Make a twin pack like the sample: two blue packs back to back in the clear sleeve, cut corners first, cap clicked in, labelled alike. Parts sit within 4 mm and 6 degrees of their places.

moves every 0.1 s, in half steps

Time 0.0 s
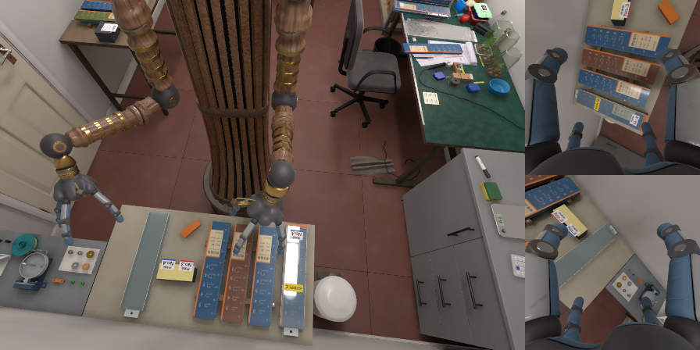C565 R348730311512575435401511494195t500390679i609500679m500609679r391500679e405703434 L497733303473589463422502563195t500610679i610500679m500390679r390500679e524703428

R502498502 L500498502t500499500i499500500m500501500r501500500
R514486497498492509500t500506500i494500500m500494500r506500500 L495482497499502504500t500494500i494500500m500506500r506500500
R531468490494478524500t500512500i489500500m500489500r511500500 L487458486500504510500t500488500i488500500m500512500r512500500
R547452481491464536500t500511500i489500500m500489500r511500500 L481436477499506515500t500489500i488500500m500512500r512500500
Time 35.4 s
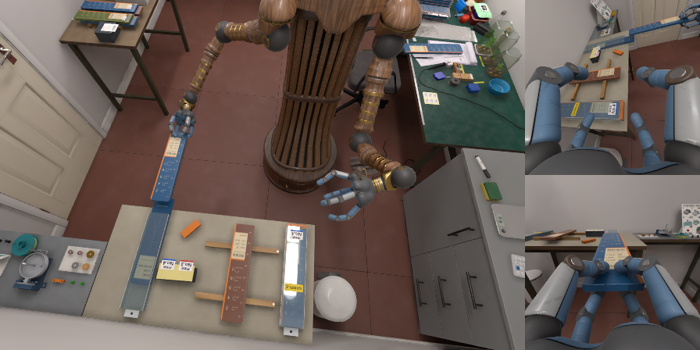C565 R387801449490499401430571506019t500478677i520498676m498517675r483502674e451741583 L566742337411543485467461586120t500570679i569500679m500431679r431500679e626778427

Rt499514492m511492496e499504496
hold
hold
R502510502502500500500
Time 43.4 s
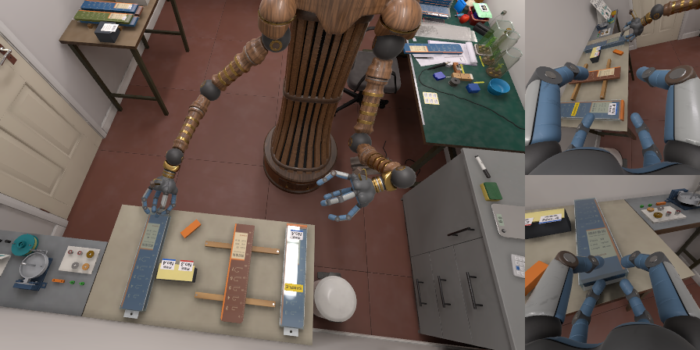C565 R373804344466544417446564555049t500465679i535500679m500534678r466501678e433765500 L566742337411543485467461586120t500570679i569500679m500431679r431500679e626779427

R507494535
R507488546
R505480548e498498541
R506466550e493492546
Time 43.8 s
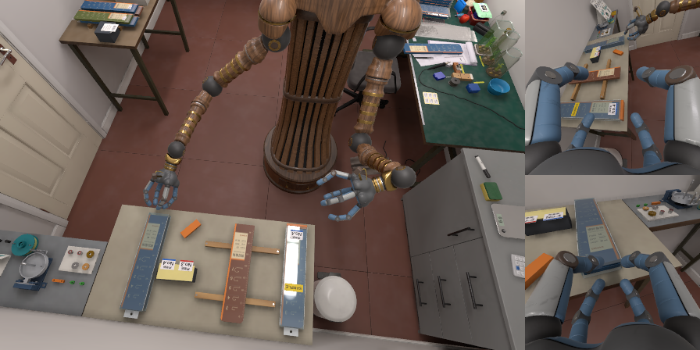C565 R374801353466543417446564555050t500465679i535500679m500535679r465500679e435767509 L566742337411543485467461586120t500570679i569500679m500431679r431500679e626778427

R506454552
R507452547
R506458540
R505472524
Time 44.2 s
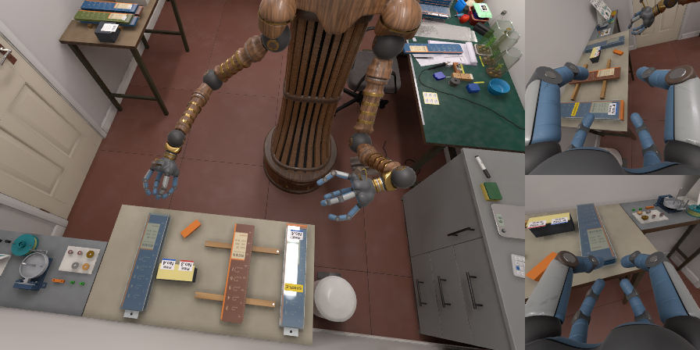C565 R375792363466543417446564555050t500465679i535500679m500535679r465500679e435766519 L566742337411543485467461586120t500570679i569500679m500431679r431500679e626779427

hold
hold
R500498502
hold
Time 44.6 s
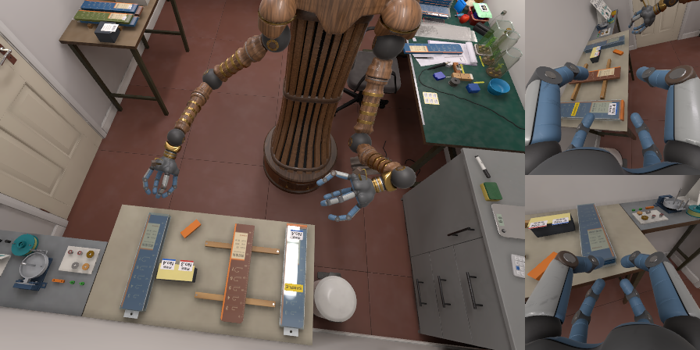C565 R375792363466544417446564555050t500465679i535500679m500535679r465500679e434765520 L566742337411543485467461586120t500570679i569500679m500431679r431500679e626779427

hold
R501496504
hold
hold
hold
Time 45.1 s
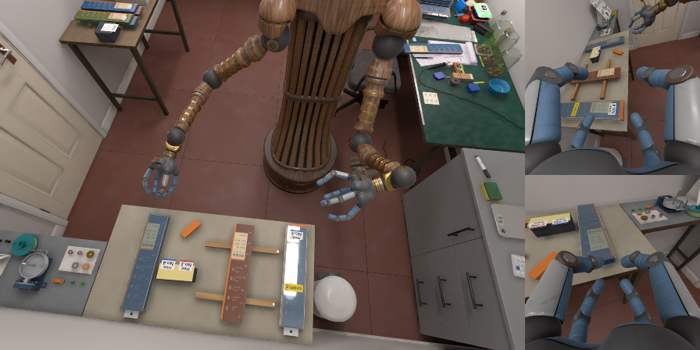C565 R375792363466544417446564555050t500465679i535500679m500535679r465500679e434765521 L566742337411543485467461586120t500570679i569500679m500431679r431500679e626779427

R502492502 L502494502
R502484502e495484495 L502486502e500486498
R502474502e497472494 L503476504e500474500
R500464502e499464494 L503466504e500464500
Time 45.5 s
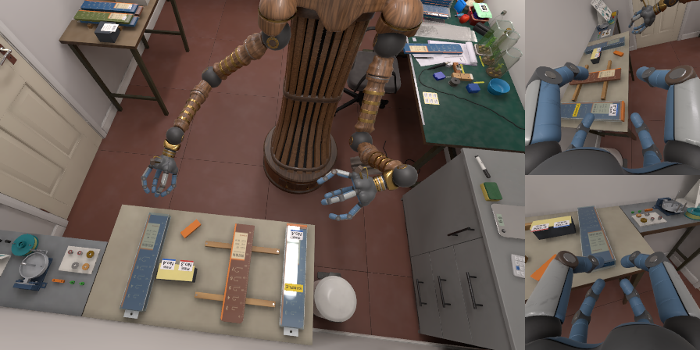C565 R375788363466544417446564555050t500465679i535500679m500535679r465500679e434762521 L566738337411543485467461586120t500570679i569500679m500431679r431500679e626776427

R502458502e497460494 L503458504e500458498
R502450502e495456497 L502450502e499454494
R502448502e495456497 L502448502e498454492
R502452502e497458496 L502454502e497456496
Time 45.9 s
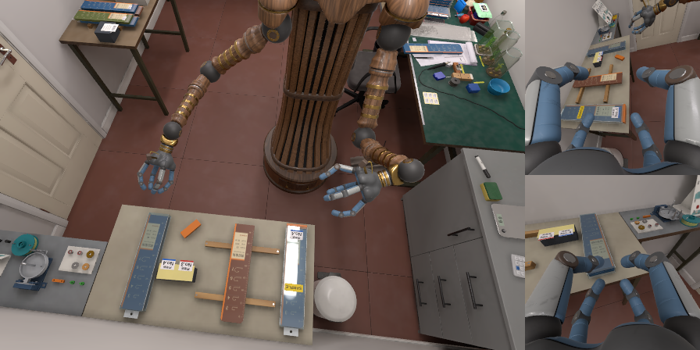C565 R375778363466544417446564555050t500465679i535500679m500535679r465500679e434753521 L566727337411543485467461586120t500570679i569500679m500431679r431500679e626766426

R502456502e499458494 L502460502e498458498
R502458502e499458496 L502460502e500458500
R502456502e499458496 L502458502e500458498
R503456504e499458496 L505458503e500458498
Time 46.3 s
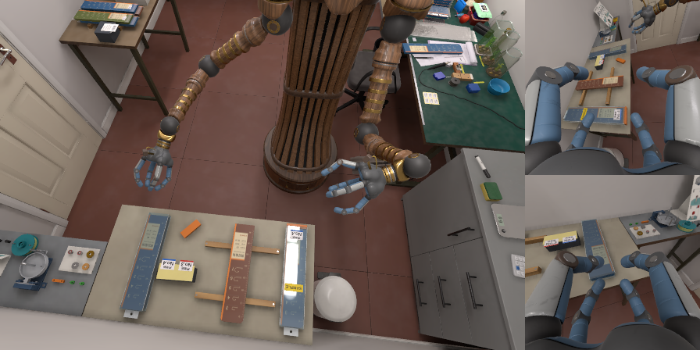C565 R375768363466544417446564555050t500465679i535500679m500535679r465500679e434744521 L566718337411543485467461586120t500570679i569500679m500431679r431500679e626757426

R503454504e497458496 L503456504e500458498
R502458502e499458494 L502458502e500458498
R502458502e499458494 L502460502e498458498
R502456502e499458494 L502458502e498458498
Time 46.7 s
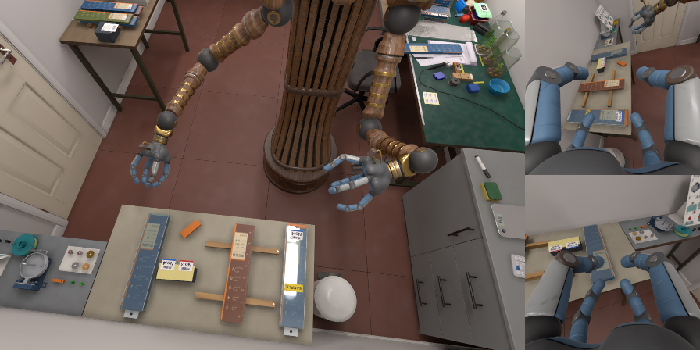C565 R375761363466544417446564555050t500465679i535500679m500535679r465500679e434734521 L566710337411543485467461586120t500570679i569500679m500431679r431500679e626748426

R502454502e497458494 L503456504e500458498
R502456502e497458494 L503458504e500458498
R502458502e499460494 L502460502e500458498
R502458502e499460494 L502458502e500458498
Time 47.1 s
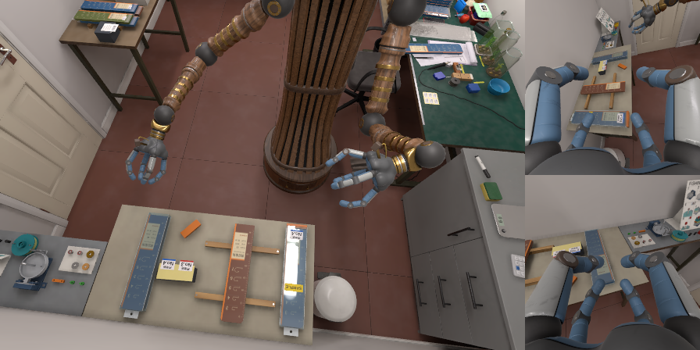C565 R375750363466544417446564555050t500465679i535500679m500535679r465500679e434725521 L566700337411543485467461586120t500570679i569500679m500431679r431500679e626739426

R502458502e497458494 L505458503e498458498
R503458504e499458494 L503460504e498460498
R503458504e499460494 L502460502e500460498
R502460502e499460494 L502462502e500460498
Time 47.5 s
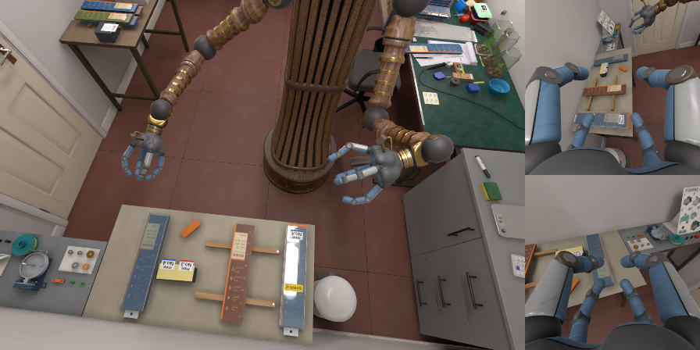C565 R375741363466544417446564555050t500465679i535500679m500535679r465500679e434716521 L566691337411543485467461586120t500570679i569500679m500431679r431500679e626730426

R502464502e499460494 L503466504e500462502
R502474502e501466494 L503476504e499468504
R503484504e501480494 L504486501e498480502
L502494502
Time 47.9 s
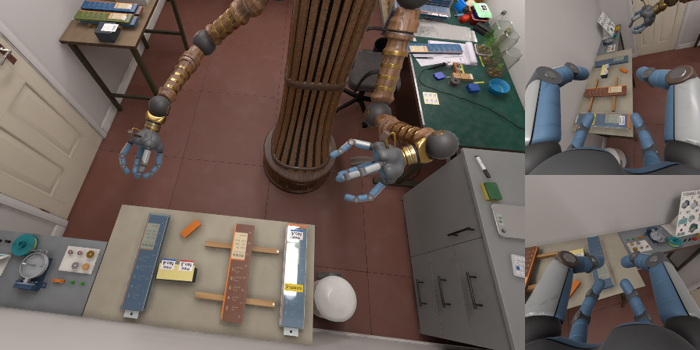C565 R375737363466544417446564555050t500465679i535500679m500535679r465500679e434710521 L566687337411543485467461586120t500570679i569500679m500431679r431500679e626724427

R502498502
hold
hold
hold
R533498502500498500500 L531510512499496496500
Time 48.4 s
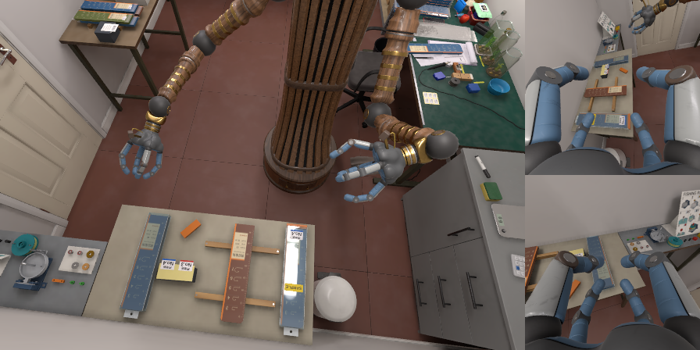C565 R375737363466544417446564555050t500465679i535500679m500535679r465500679e434710521 L566687337411543485467461586120t500570679i569500679m500431679r431500679e626724427

R565504501502496500500 L561524519500490492500
R589508499504494499500e529532502 L582532525500486490500
R600508499504494501500e531532502 L593536527500484488500
R602510499504494501500e537534501 L593538527501484485500
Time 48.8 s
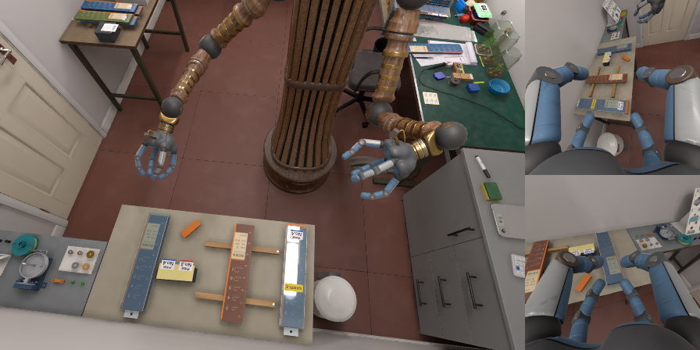C565 R393740363470546416444562554050t500465679i535500679m500535679r465500679e441717523 L582694341416549476456465582120t500570679i569500679m500431679r431500679e632730434

R602512499504492499500e538532499 L591540527501484485500
R602514499504492497500e536530497 L591540527499484486500
R602514499504494499500e536530495 L591540529499484486500
R602512499504494499500e535528493 L593540527501484485500
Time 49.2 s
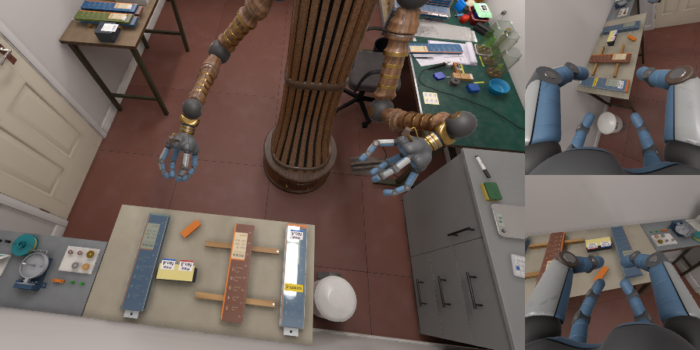C565 R413743362474548416442561553050t500465679i535500679m500535679r465500679e451725523 L600703345425557467443470577120t500570679i569500679m500431679r431500679e638735444

R604510498504492499500e535528491 L593540527501484485500
R604512498506492499500e537526491 L593540527499484486500
R602512499506492499500e542528488 L593540527499484486500
R602512499504492499500e568542485 L591540527499484486500
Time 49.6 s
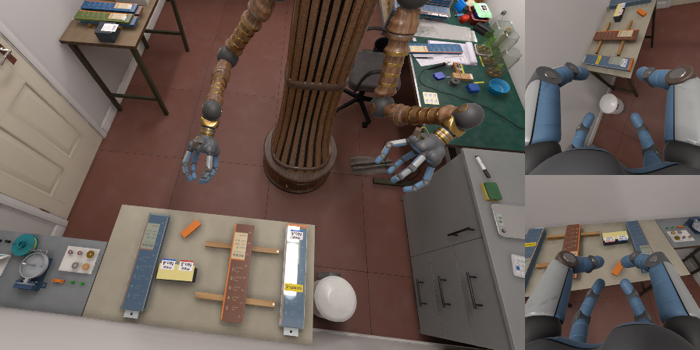C565 R436746361478551417439560552050t500465679i535500679m500535679r465500679e460731522 L621712351436564458431477569120t500570679i569500679m500431679r431500679e642739453

R602512499504494499500e570540484 L591540527499484486500
R604510498504494499500e550526486 L593540527500482488500
R602512499504492499500e536518487 L593540527500482488500
R600514499504492499500e554526485 L589540527499484486500
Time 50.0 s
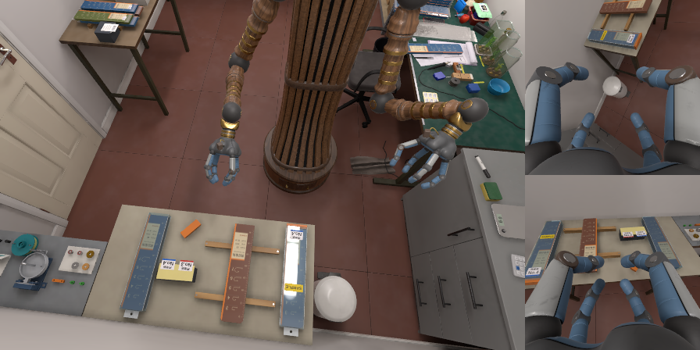C565 R461749360483553417436558550050t500465679i535500679m500535679r465500679e473738520 L645723357450570449420485558120t500570679i569500679m500431679r431500679e645743462

R602514499504492499500e566528483 L589540527499482486500
R602512499504494499500e552520484 L591540527497482486500
R602512499504494499500e533512483 L591540527497482486500
R602512499504492499500e527510482 L591540527497482486500
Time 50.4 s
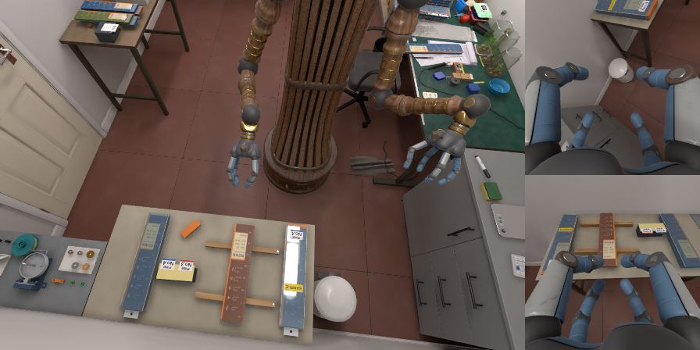C565 R481752360487555418434558549050t500465679i535500679m500535679r465500679e484743517 L663731361463573443413494549120t500570679i569500679m500431679r431500679e646745472

R602514499504492497500e527510481 L589540526498482488500
R600514499504492497500e528510478 L589540526498482488500
R600514499504492499500e532508477 L587540526497482486500
R600514499504492499500e534508477 L576536524498484488500
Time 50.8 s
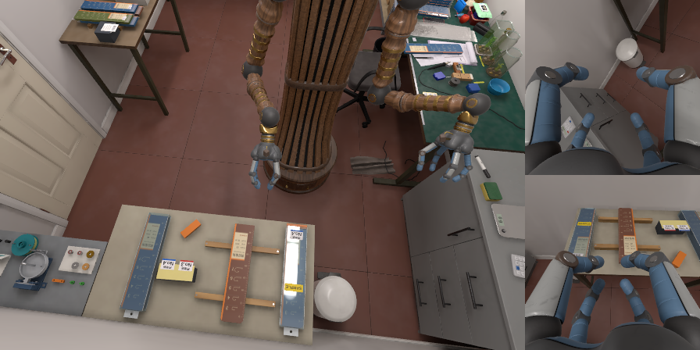C565 R507756359493558419432557546050t500465679i535500679m500535679r465500679e490745514 L686742367479575437406504535120t500570679i569500679m500431679r431500679e646747479

R600512501504492499500e536510475 L563528520498486490500
R600512501504494499500e540510474 L535516512
R600512499504494499500e544508473 L509504504
R600514499504492499500e546508475 L498498502
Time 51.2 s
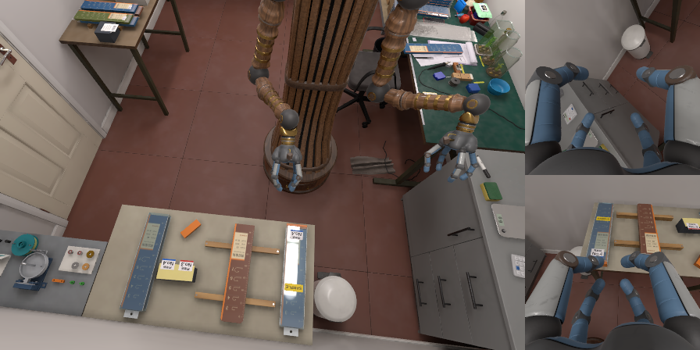C565 R530759358497560420430555544050t500465679i535500679m500535679r465500679e498746508 L696746369486575435405508529120t500570679i569500679m500431679r431500679e646747482

R600514499504492497500e548508476
R598512499504492497500
R596512500502492500500
R586510500502494500500
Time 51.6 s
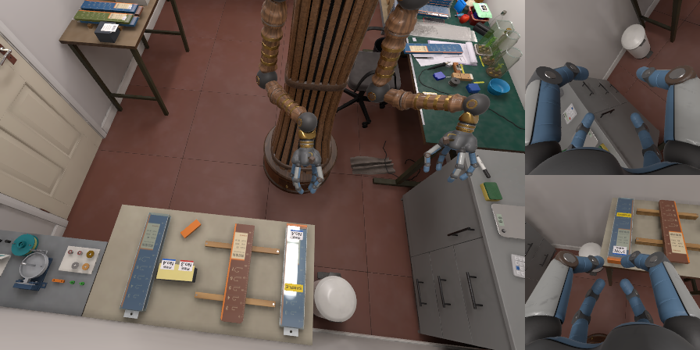C565 R552763357502562422427555541050t500465679i535500679m500535679r465500679e509748503 L695746369487575435405508529120t500570679i569500679m500431679r431500679e646747482

R569508501502494500500
R537504501
R509500502
hold
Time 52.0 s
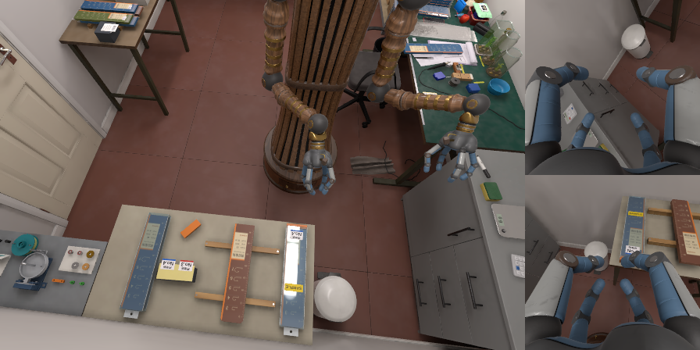C565 R562764357504563422426554540050t500465679i535500679m500535679r465500679e514748501 L696746369486575435405508529120t500570679i569500679m500431679r431500679e646747482

hold
R498498502
hold
R498500502
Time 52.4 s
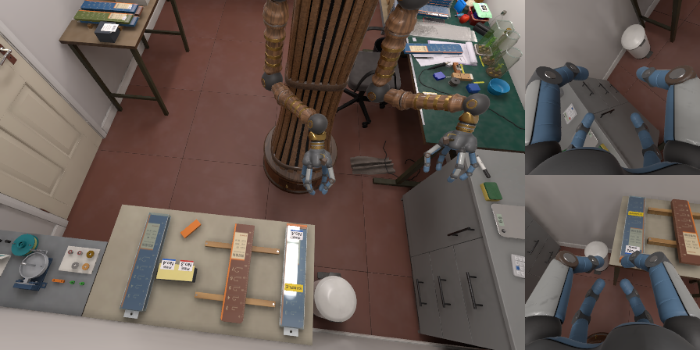C565 R562764357505563422426555540050t500465679i535500679m500535679r465500679e514748501 L695746369486575435405508529120t500570679i569500679m500431679r431500679e646747482

R498500500
R496500501
hold
hold
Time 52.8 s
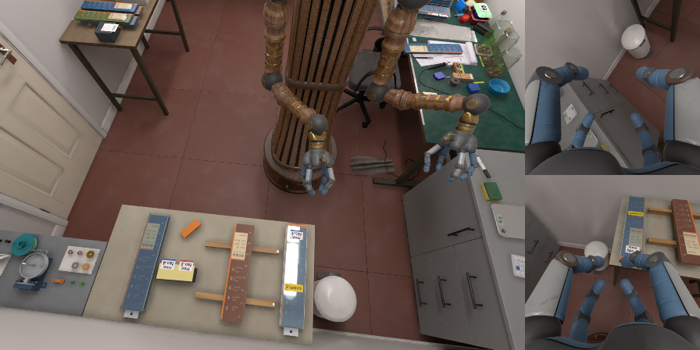C565 R562764357505563422426555540050t500465679i535500679m500535679r465500679e514748501 L695746369486575435405508529120t500570679i569500679m500431679r431500679e646747482

hold
Rt500493499i504500499m500504499r496500499
Rm500509503r491500503
Rt500492500i504500499m500509503r491500503
Rt500490501i506500501m500509503r491500503
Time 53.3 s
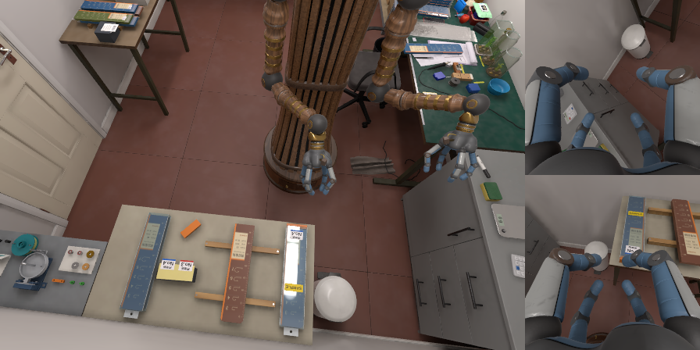C565 R562764357505563422426555540062t500459678i538500678m500541680r460500680e514748501 L695746369486575435405508529120t500570679i569500679m500431679r431500679e646747482

Ri506500501m500509502r491500502
Ri506500501m500509502r492500502
Ri506500500m500508501r492500501
Ri506500500m500507500r493500500
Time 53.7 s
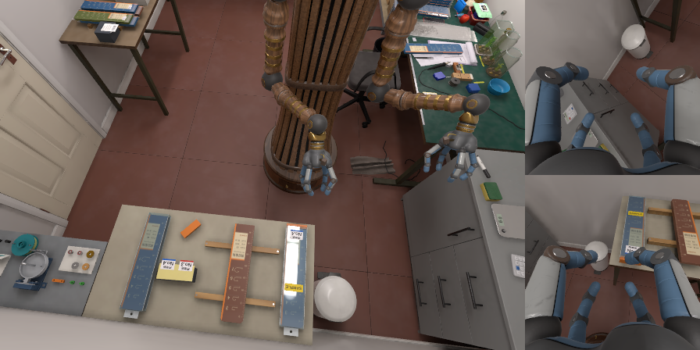C565 R562764357505563422426555540082t500450679i545500679m500552683r449500683e514748501 L695746369486575435405508529120t500570679i569500679m500431679r431500679e646747482

Ri505500500m500506500r494500500
Rm500507500r493500500
Rm500507500r493500500
Rm500507500r493500500
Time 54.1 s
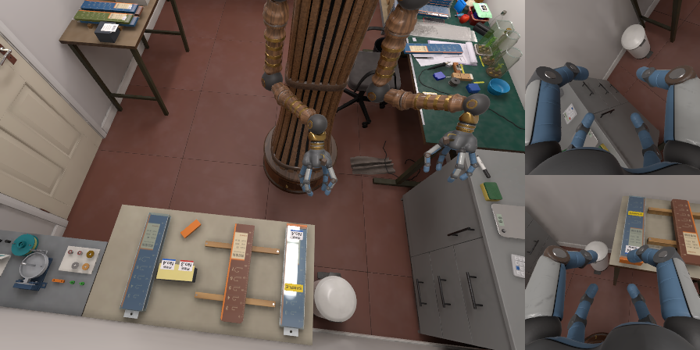C565 R562764357505563422426555540090t500450679i550500679m500560683r441500683e514748501 L695746369486575435405508529120t500570679i569500679m500431679r431500679e646747482

Rm500507500r493500500 Lt500515500i488500500m500485500r512500500
Rm500507499r493500499 Li494500503r506500503
Rm500507499r494500499 Lt500524497i494500502m500485499r506500502
Rm500507499r493500499 Lt500524495i494500502m500485498r506500502
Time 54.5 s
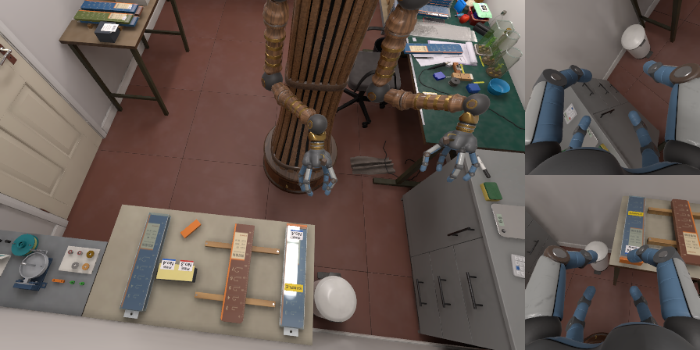C565 R562764357505563422426555540098t500450679i550500679m500568683r433500683e514748501 L695746369486575435405508529151t500587679i563500681m500417679r437500681e646747482

Rm500507499r493500499 Lt500523494i494500502m500485497r506500502
Rm500507499r492500499 Lt500521493i494500502m500485497r506500502
Rm500507499r492500499 Lt500515495i494500502m500485496r506500502
Rm500507499r492500499 Lt500511496i492500501m500485495r508500501
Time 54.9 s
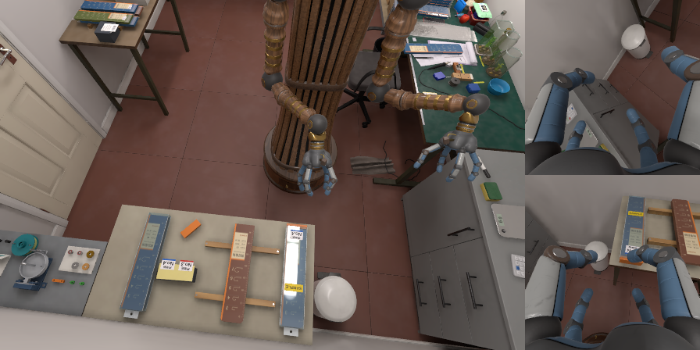C565 R562764357505563422426555540106t500450679i550500679m500576682r424500682e514748501 L695746369486575435405508529195t500615671i556500683m500399676r444500683e646747482

Rm500507499r493500499 Lt500508498i491500500m500485495r509500500
Rm500507499r493500499 Lt500507498i490500499m500485494r510500499
Rm500507498r493500498 Lt500506498i489500499m500487495r510500499
Rm500507498r493500498 Lt500507498i490500499m500490496r510500499
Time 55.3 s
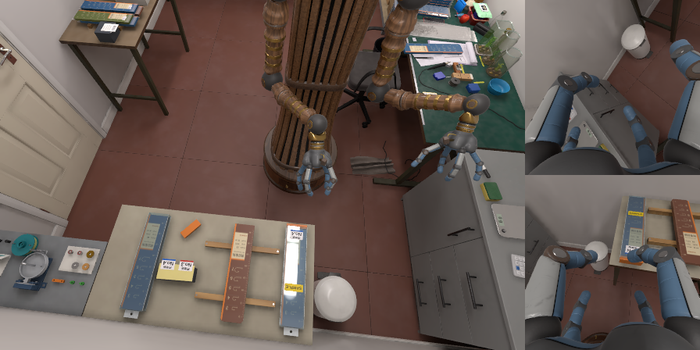C565 R562764357505563422426555540113t500450679i550500679m500583681r417500681e514748501 L695746369486575435405508529195t500624668i546500683m500383670r454500683e646747482

Lt500506498i490500499m500492497r510500499
Rr497500499 Lt500506497i490500498m500494497r510500498
Lt500507496i489500498m500494498r510500498
Rm500501500r499500500 L496496503t500507497i489500498m500495498r510500498
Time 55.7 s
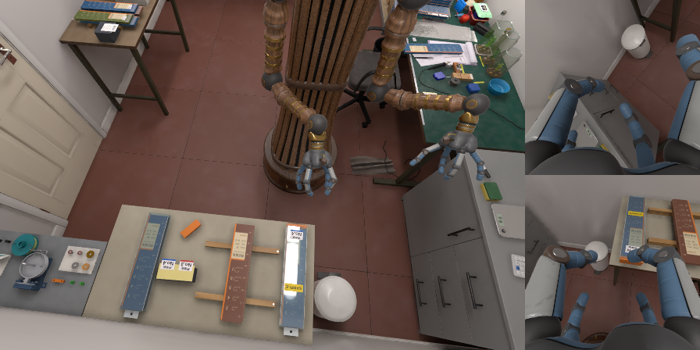C565 R562764357505563422426555540119t500450679i550500679m500589679r411500679e514748501 L695746369486575435405508529195t500633665i533500681m500372666r467500681e646747482

Lt500506497i490500497m500495498r510500497
Lt500506496i493500498m500495498r508500498
Lt500507495m500495498
Lt500506496m500495498
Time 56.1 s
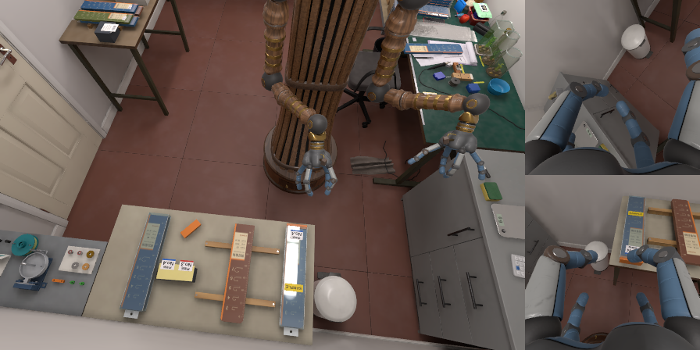C565 R562764357505563422426555540120t500450679i550500679m500590679r410500679e514748501 L695746369486575435405508529195t500642660i523500679m500365663r477500679e646747482

Lt500505496m500496498
B500499500
B500496502
B500492504
